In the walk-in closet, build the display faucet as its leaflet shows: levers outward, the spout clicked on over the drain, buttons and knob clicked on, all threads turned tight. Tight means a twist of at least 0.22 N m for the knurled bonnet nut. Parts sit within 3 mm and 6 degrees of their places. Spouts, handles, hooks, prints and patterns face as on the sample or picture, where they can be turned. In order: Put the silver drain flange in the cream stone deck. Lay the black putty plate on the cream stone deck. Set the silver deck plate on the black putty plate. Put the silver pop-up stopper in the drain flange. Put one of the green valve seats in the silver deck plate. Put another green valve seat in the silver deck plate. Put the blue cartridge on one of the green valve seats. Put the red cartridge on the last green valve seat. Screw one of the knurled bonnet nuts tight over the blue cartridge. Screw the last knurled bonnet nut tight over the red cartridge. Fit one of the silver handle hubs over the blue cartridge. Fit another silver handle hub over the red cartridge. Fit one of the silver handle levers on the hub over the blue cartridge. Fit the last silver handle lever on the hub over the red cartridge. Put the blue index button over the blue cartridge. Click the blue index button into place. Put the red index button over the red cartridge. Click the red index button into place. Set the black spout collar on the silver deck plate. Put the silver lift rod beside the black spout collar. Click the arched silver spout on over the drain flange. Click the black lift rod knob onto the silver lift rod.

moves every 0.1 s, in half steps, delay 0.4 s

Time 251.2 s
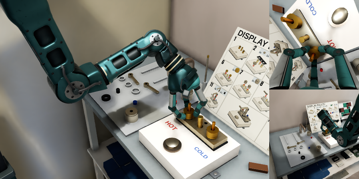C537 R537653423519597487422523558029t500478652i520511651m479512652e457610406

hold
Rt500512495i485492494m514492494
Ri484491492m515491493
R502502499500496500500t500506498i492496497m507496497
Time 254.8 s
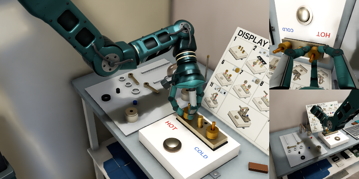C537 R537654423503597476486524596029t500479653i518511652m477513652e477600418

R499500496501388497500t500497500m498501500
R499502496501390497500t500504500m502499501
R499506496501398497500i499500500
R501510497502406499500t500506499m504498500
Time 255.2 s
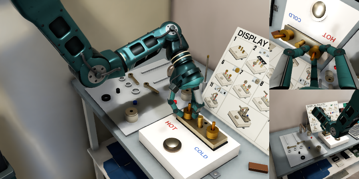C537 R538653423513597480443524579035t500476653i523514653m476514652e465606412

R502510499499428498500t500501500m505497500
R502506499501458497500t500506498i494496498m507496498
R500504500500502500500t500515493i481489491m519489491
R499506498499546503500t500524487i471483482m529484482
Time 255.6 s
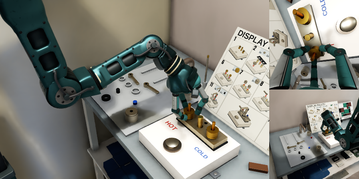C537 R538653423523597496405524518034t500478653i522513652m476514653e449611399

R498506501498576501500t500520489i475486485m526485484
R499504503499590498500
R499502503499596498500t500521488i473485483m528484482
R501502504500596500500t500523487i470483481m531482480
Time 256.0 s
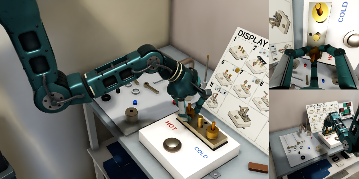C537 R538654423524597503404525488030t500480652i521512652m478513653e446612397

R502502506500596500500
R503502505500596500500
R503500505499584498500
R503500505497550499500
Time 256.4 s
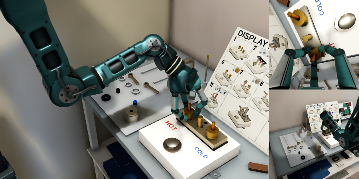C537 R538654422522597490413524542028t500482652i520512652m478512652e454611403

hold
hold
R503500505502516499500
R506500506500532500500
